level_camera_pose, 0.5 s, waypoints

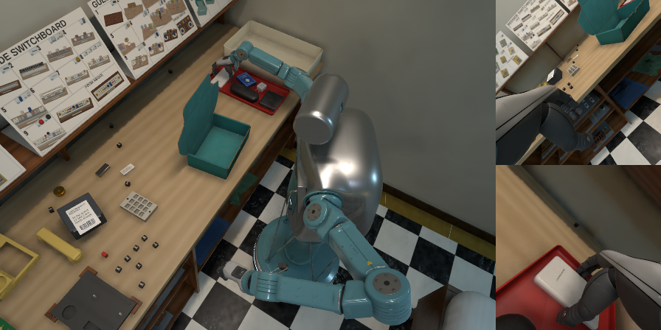R -32 1196 1404, -1 100 0, -88 -1 48, 77, tips 15 1 124, 21 93 125, 4 92 125. L 48 1079 330, 0 100 0, 82 0 -57, 40, tips 15 -19 124, 21 -74 125, 4 -74 125. Base. Camera 2017, 7 81 58, 100 -8 0
R492799601499600500412499548077t500500500i500500500m500500500 L512770333500600500582500443040t500500500i500500500m500500500 B500500500

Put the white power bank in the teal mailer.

R492800601500600500412500548049t500515500i500486500m500487500
